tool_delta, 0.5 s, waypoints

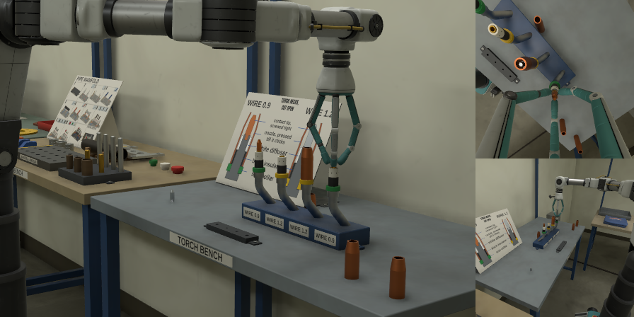R 213 289 1695, 0 100 0, 80 0 -60, 18, tips 0 -15 199, 13 8 200, -14 7 200. Base. Camera 482, 0 17 99, 100 -1 0

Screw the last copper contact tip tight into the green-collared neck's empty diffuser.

R500500500500500401482t500510501i496498500m509495500 B500500500
